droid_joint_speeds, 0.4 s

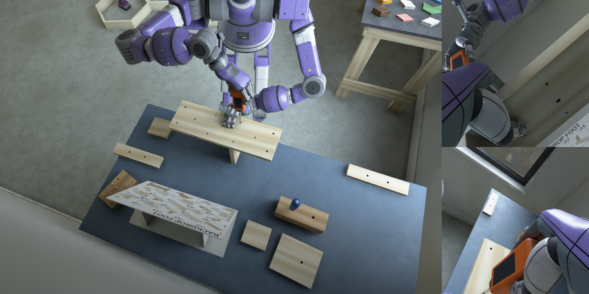R joints 124 36 -73 117 90 -68 19, 434 29 365, 6 6 -100, 43 90 8, 34, tips 1 21 122, 19 68 125, 6 73 126, -13 73 121. L joints 68 27 -103 99 -96 -85 110, 461 -28 171, 97 -26 1, 6 17 -98, 12, tips 14 -33 124, 20 -61 125, 3 -59 125, -13 -56 122. Torso joints 420. Base. Camera 1005 95 1194, -40 -12 -91, -12 99 -8

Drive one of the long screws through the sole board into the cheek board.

[-0.01, 0.01, 0.00, 0.05, -0.02, 0.01, 0.04, 0.81, 0.000, 0.000, 0.000, 0.000, 0.000, 0.000, 0.000, 0.000, 0.000, 0.000, 0.000, 0.000, 0.00, 0.00, 0.00, 0.00, 0.00, 0.00, 0.00, 1.00, 0.000, 0.000, 0.000, 0.000, 0.000, 0.000, 0.000, 0.000, 0.000, 0.000, 0.000, 0.000, 0.000, 0.000, 0.000, 0.000]
